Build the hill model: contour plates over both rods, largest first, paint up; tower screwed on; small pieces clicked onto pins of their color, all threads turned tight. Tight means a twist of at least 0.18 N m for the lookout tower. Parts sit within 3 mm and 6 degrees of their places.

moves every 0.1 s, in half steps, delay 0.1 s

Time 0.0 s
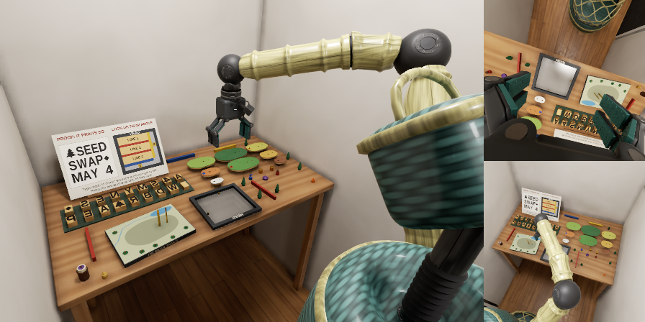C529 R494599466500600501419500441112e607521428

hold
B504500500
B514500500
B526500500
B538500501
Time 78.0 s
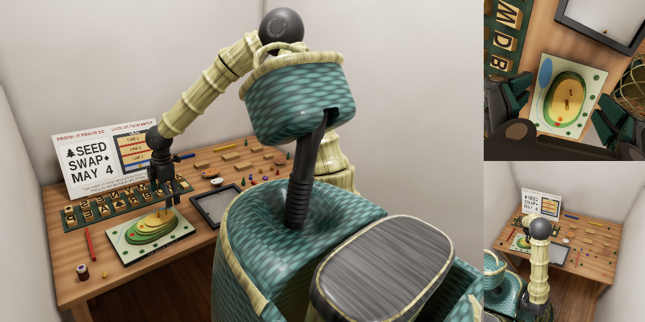C529 R440653464500600500564500424108e529515452

R548494619
R549498622500504500500
R548502622
R548504622503504499500
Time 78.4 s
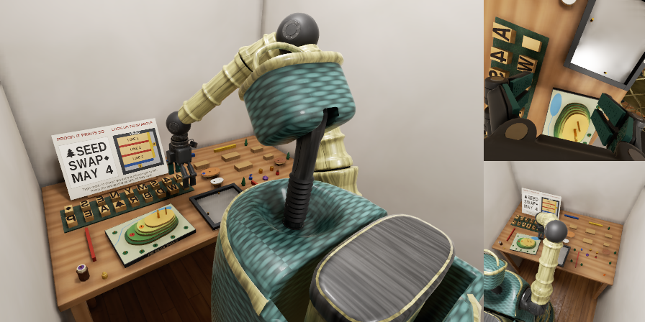C529 R451652490499600499562499422108e542519466

R548508622
R547508621501504498500
R548514622501504498500
R547518621
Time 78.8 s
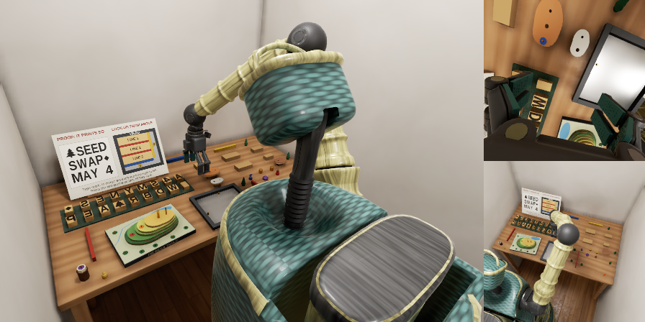C529 R461653517500600499560499420108e551525478

R545520615503502499500
R541520606503504499500
R533526580
R519530552
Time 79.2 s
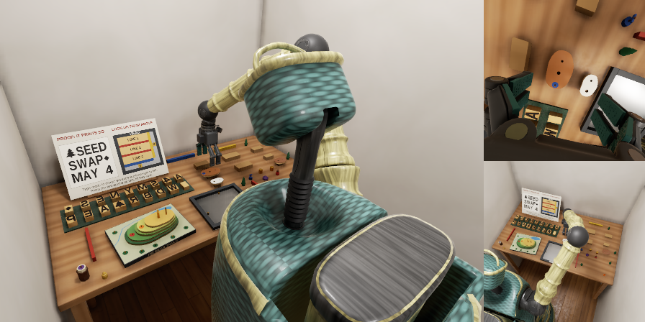C529 R470658539500600499559499419108e556533488

R507526525
R501516507
hold
R499504497
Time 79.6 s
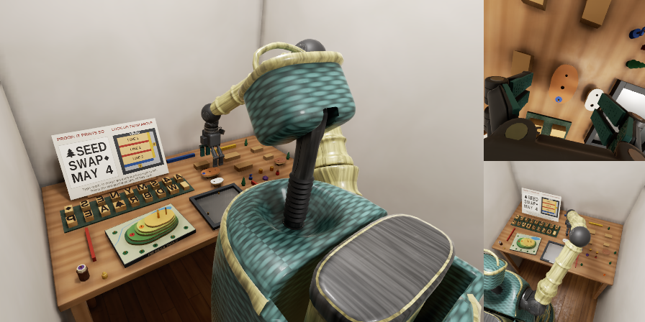C529 R471662542500600500559500419108e555535490

hold
hold
hold
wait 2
R500532500500498500467
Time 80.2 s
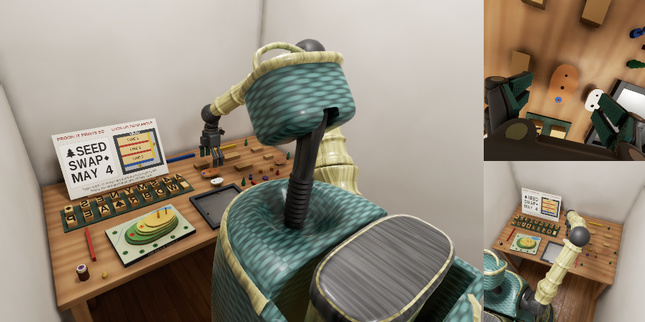C529 R471662542500600500559500419108e555535490

R502562501
R501566503
R499546502
R501522498
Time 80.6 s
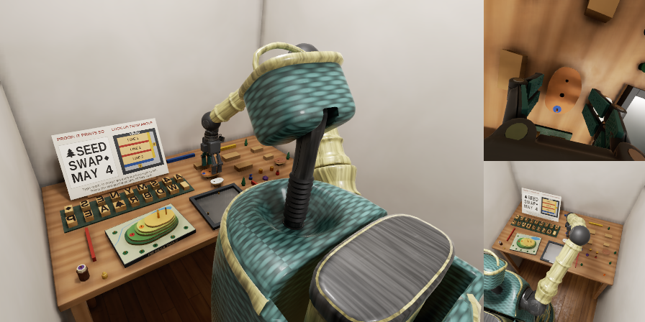C529 R471673542501600500559499420075e551540493

hold
hold
R500498500500500500474
hold
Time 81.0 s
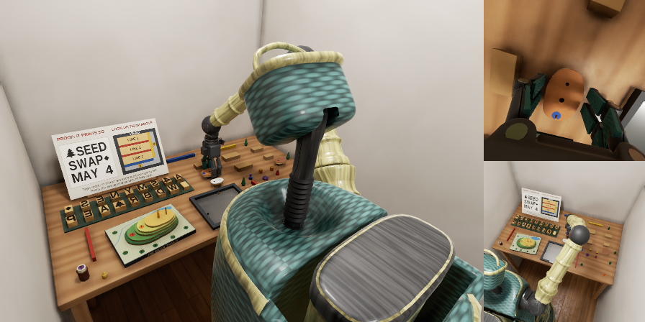C529 R471675542500600500559500419075e550541494

hold
hold
R500498500
R500484500
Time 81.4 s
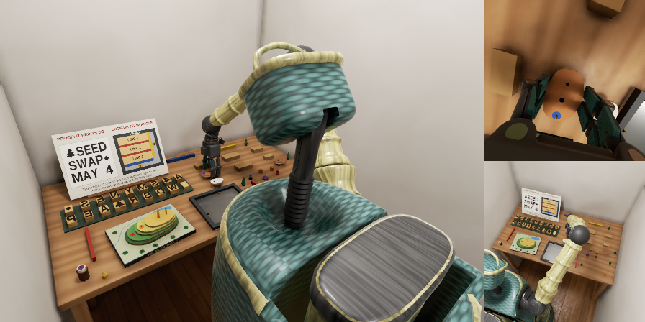C529 R471675542500600500559500420061e550541494

R500468500
R498460499
R499460497e518486492
R498474499
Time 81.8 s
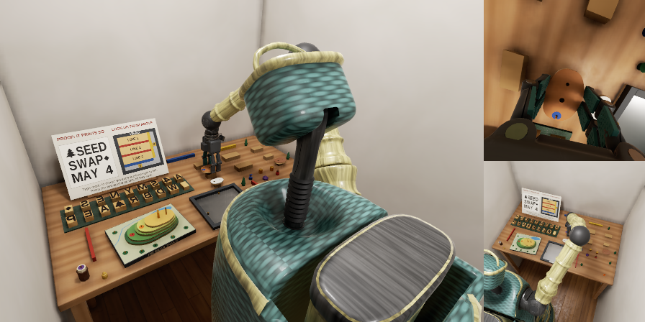C529 R471668542500600500559500419061e553538492

hold
hold
R500500500
hold
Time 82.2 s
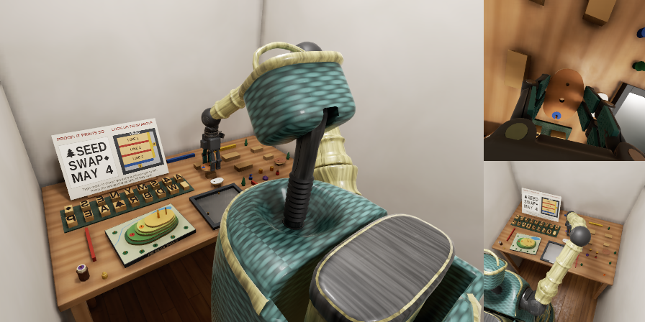C529 R471667542500600500559500420061e554538492

hold
hold
hold
R491490472
R478482442
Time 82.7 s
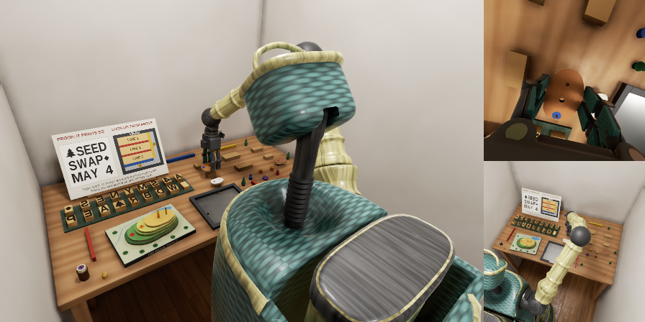C529 R471666540500600500559500419061e554537491

R468474415500498500500
R460470399500496500500
R459470394
R458470391500496500500
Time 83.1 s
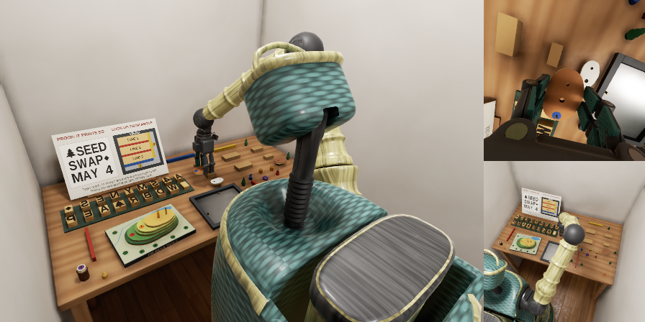C529 R463660520500600501561500421061e548528480

R456474390
R455478389497496501500
R456480390
R458482391498496499500
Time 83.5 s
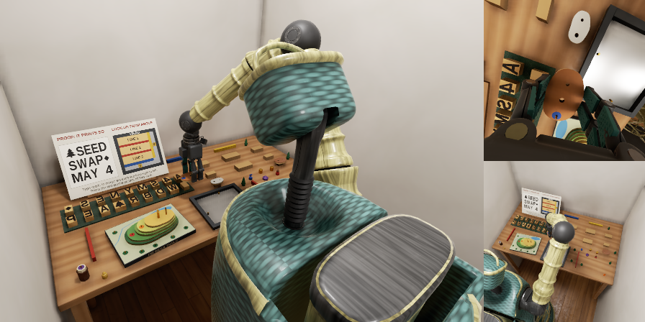C529 R453656496500600500563500422061e542520468

R457484389
R456486388500496500500
R455488389499496502500
R456492390
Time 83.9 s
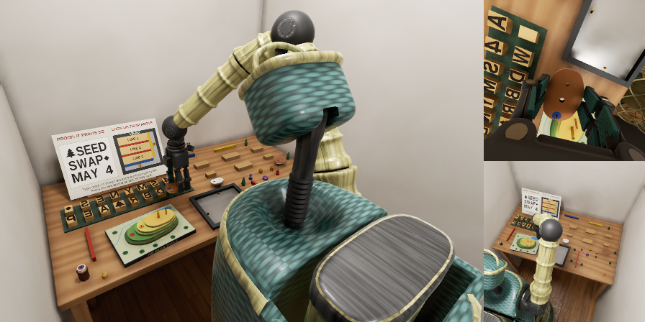C529 R444653472500600501565501424061e533515455

R458496396497498501500
R461500402
R471510426
R481516452
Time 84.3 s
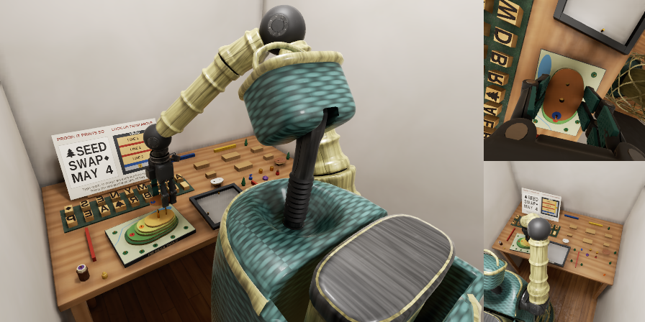C529 R436653452500600501566500425061e524514445

R489518478499498502500
R497514494
R500508500
R500504500
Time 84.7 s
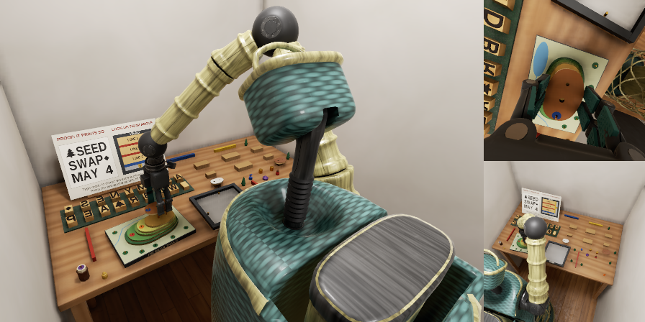C529 R435656449500600500566500425061e521515444

hold
hold
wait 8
R499500502
hold
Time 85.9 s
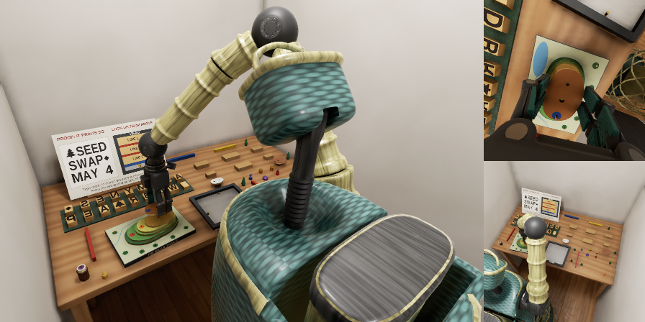C529 R435657449500600500566500425061e521515444

hold
hold
R501500498
R501504498
R500506500
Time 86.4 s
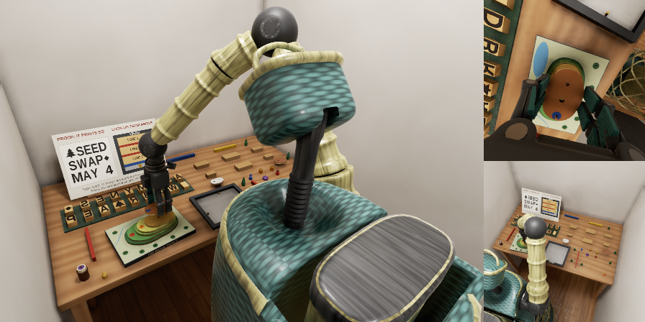C529 R435657449500600500566500425061e521515444

R500508500
R500508500
R500508500
R498506499
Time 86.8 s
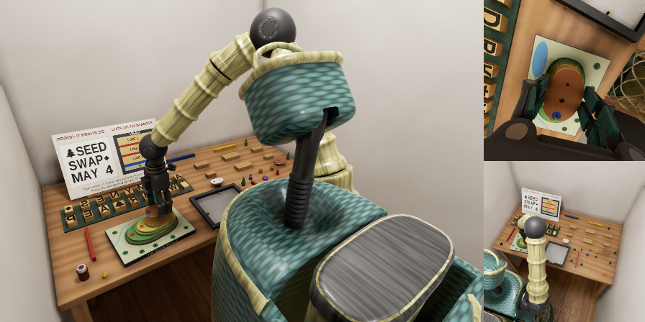C529 R435659449500600500566500425061e520515445

R498506499
R500506500
hold
hold
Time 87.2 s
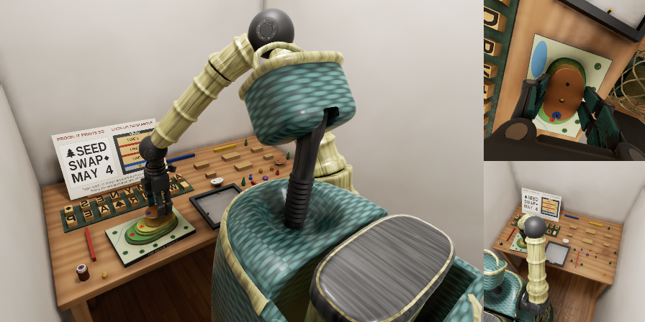C529 R435660449500600500566500425061e519516445

hold
R498514499
R500530500
R500534500
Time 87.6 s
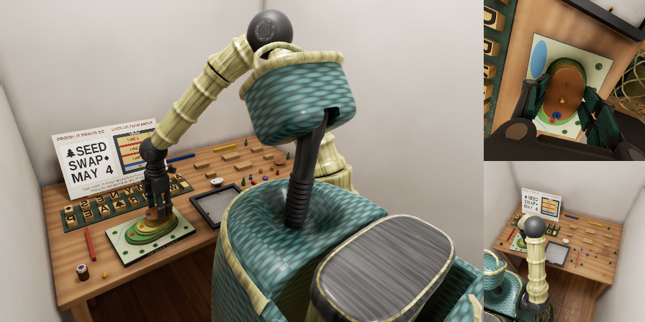C529 R435663449500600500566500425061e517517445

R498526499
hold
R500504500
R500500500
